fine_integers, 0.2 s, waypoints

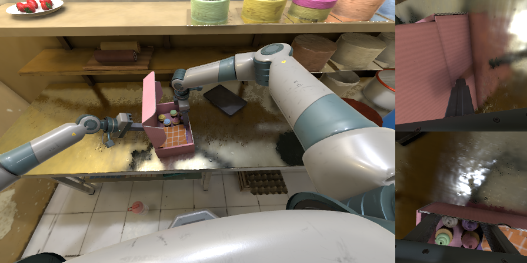R 687 -52 33, 12 0 -99, -99 1 -12, 88. L 610 131 67, 25 -74 -62, 1 64 -76, 0. Base. Head -12 54. Camera 128 -13 660, 57 -12 -81, -20 -98 0
68727,-5177,3333,-21455,21779,-1326,8834,61022,13099,6737,-1403,26310,-12258,0,0,0,0,-2009,9482

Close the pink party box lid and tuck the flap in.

68714,-5169,3329,-21428,21748,-1435,8534,61025,13077,6741,-1403,26310,-12258,45,5,2,0,-2003,9482
